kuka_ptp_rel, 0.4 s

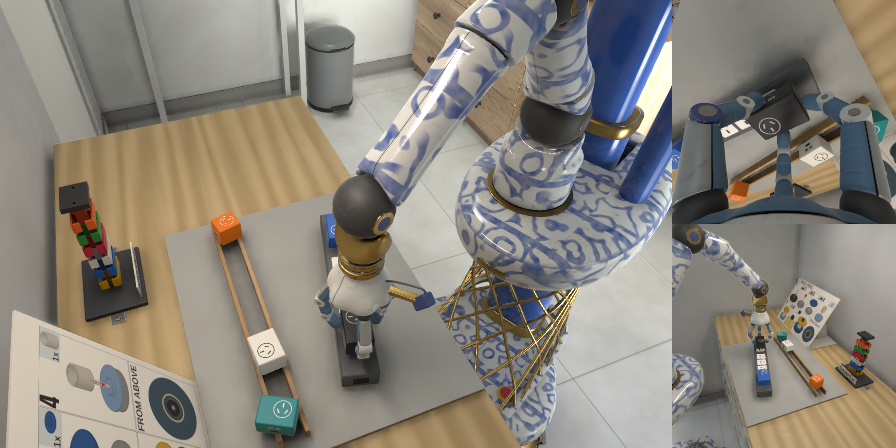R joints -5 31 -10 103 7 47 0, 520 -24 92, 0 0 -100, 99 -16 0, 52, tips 0 -35 146, 28 16 146, -30 17 146. Torso joints 506. Base. Camera 870 264 768, -51 -49 -71, -69 72 0

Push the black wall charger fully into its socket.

PTP_REL {A1 1.50, A2 0.24, A3 -0.27, A4 -4.49, A5 -0.21, A6 4.29, A7 -1.19}
GRIP(65.9)
SET_thumb({thumb_x 0.0, thumb_y -5.3, thumb_z 0.0})
SET_index({index_x 6.0, index_y 3.6, index_z 0.0})
SET_middle({middle_x -4.7, middle_y 3.5, middle_z 0.1})
